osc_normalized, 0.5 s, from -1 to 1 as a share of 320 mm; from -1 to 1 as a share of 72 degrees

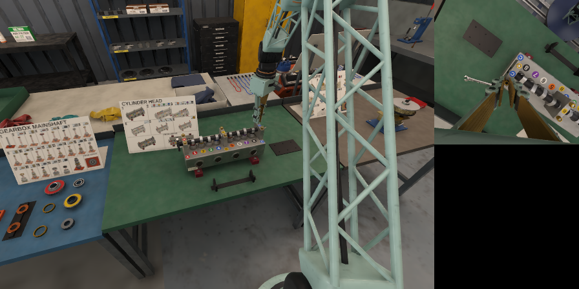R 820 -258 1015, 0 0 -100, -47 88 0, 12. Base. Head -16 43. Camera 60 187 1621, 70 -20 -68, -27 -96 0

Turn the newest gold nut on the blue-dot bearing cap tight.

[0.000, 0.000, 0.000, 0.000, 0.000, -0.620, 1.00, 0.000, 0.000, 0.000, 0.000, 0.000]
